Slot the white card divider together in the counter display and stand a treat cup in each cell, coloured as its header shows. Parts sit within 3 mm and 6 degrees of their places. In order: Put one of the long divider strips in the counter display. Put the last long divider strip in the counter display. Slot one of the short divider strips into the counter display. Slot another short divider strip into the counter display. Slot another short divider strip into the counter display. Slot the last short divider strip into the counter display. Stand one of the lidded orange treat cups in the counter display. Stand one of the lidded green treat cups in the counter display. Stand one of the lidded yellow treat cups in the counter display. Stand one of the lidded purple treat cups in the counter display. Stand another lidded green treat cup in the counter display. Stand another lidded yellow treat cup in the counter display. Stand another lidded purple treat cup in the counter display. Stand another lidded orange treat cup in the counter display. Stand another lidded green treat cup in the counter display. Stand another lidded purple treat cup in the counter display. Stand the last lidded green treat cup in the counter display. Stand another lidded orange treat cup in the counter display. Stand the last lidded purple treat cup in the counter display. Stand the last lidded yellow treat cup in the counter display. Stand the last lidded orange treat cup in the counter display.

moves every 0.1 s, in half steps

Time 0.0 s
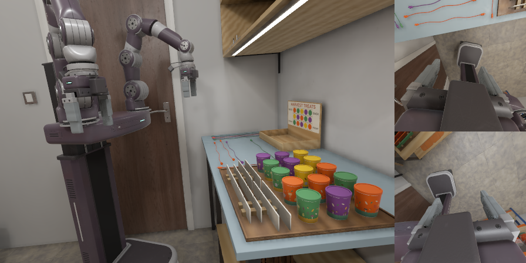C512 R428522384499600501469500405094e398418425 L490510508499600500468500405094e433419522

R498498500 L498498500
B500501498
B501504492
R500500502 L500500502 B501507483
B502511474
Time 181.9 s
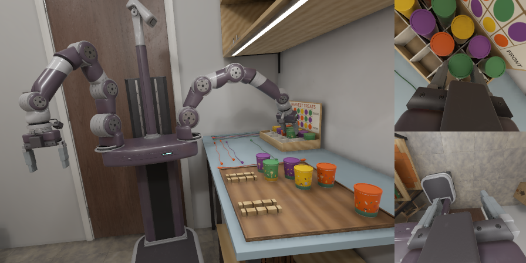C512 R365560421500600501401500484094e387457467 L624572523535589531566500425054e544487499

L500516500
L498508500
L498506500500502500506
hold
hold
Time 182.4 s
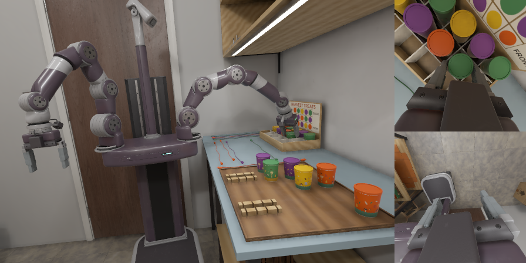C512 R364560421500600501401500484094e387457467 L625575524535589531566500424060e545488500

hold
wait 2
L486470490
L476444476
L465440457498502500500
L460454440498506502500
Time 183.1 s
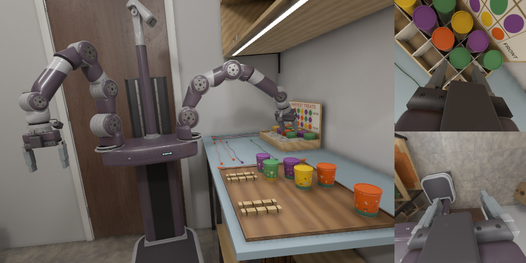C512 R364560421500600501401500484094e387457467 L620566519535589530565500424060e540482497

L458474420500512502500
L458492406500516502500
L455498400498516502500
L453500400499516504505
L453500400499516504500
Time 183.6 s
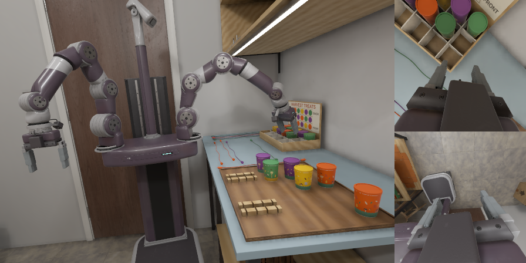C512 R364560420500600501401500484094e387457467 L609563495538589526555501416062e530475488

L455500398496516503500
L455500398496518503500
L455500400498518502500
L455500400499516504500
L453500400499516504500
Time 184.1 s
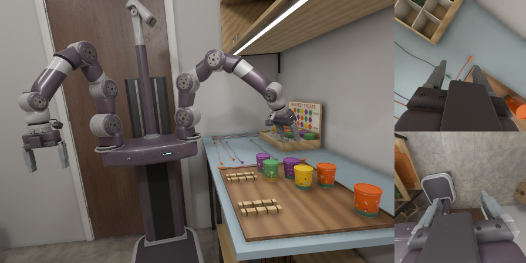C512 R364560420500600501401500484094e387457467 L599563471539590520543501410065e522473479

L453500400498518502500
L453500398496518503500
L453502398496516503500
L453502400498516502500
L455502402499516504500
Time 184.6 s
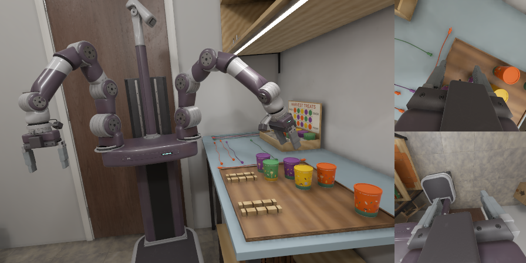C512 R364560420500600501401500484094e387457467 L587564445540591513529501404065e517473469

L458502404496516503500
L463508421498510502500
L472512442
L485508468498502500500
hold
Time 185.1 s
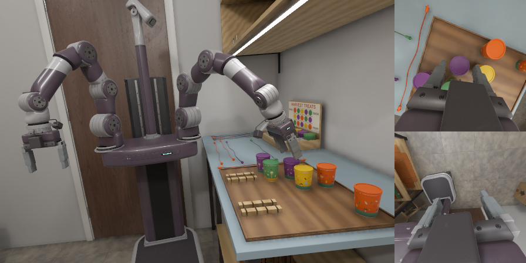C512 R364560420500600501401500484094e387457467 L578566424540591509520501402065e516476461

L498498500
hold
hold
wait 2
L501498504
hold
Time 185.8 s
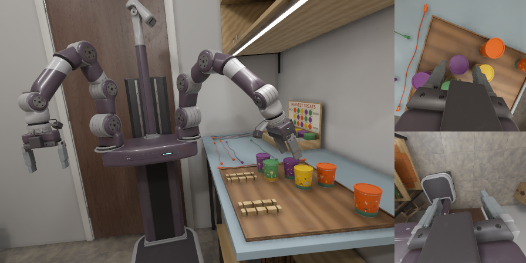C512 R364560420500600501401500484094e387457467 L578566424540591509520501402065e516476461

hold
hold
L496518503
L494536503500498502500
L494538503
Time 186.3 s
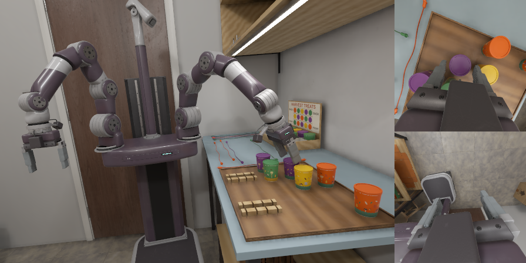C512 R364560420500600501401501484094e387457467 L577571424539592509521501402065e517477460

L498532500
L498520500
L498508500500500500487
hold
L500498502
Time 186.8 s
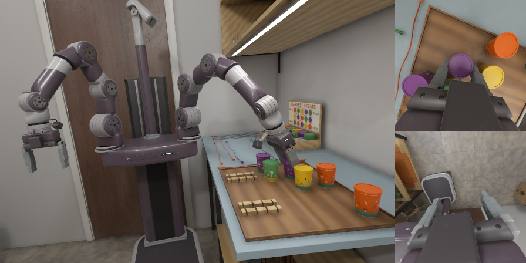C512 R364560420500600501401500484094e387457467 L577575424539592509521501402054e518480459

hold
hold
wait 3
L498462502
L501428504
L504424512
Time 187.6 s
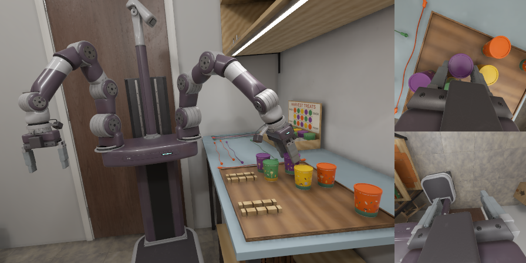C512 R364560420500600501401500484094e387457467 L578568424539592509520501402054e516476461

L510440527500496500500
L524462547500490500500
L537480565500486500500
L546494584500484500500
L550498593500484498500
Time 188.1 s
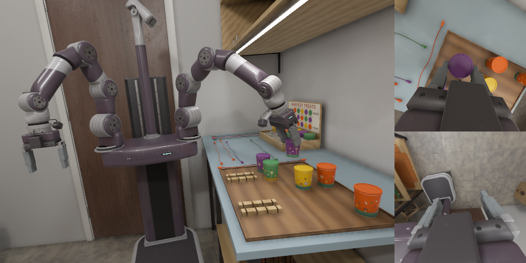C512 R364560420500600501401501484094e387457467 L585559438538592512529501404054e517472469

L552500597500482498500
L552498597502482500500
L552498597502480500500
L553498599500480498500
L553500599500482498500
